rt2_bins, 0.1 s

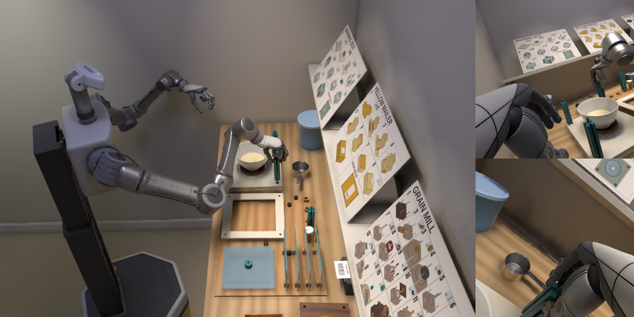R 774 -166 169, 13 -5 -99, 92 -36 14, 21, tips 15 30 134, 25 67 136, 7 68 135, -11 46 61. L 588 265 236, 19 -52 -83, -81 40 -44, 40, tips 14 -23 134, 26 -79 135, 7 -79 135, -11 -43 71. Base. Camera 139 -1576 1432, 24 74 -63, 93 -35 -6

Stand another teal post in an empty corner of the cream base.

0 128 128 128 128 128 128 241 128 128 128 128 128 128 128 128 128 128 128 128 128 128 128 128 128 128 157 128 128 128 128 128 128 128 128 128 128 128 128 128 128 128
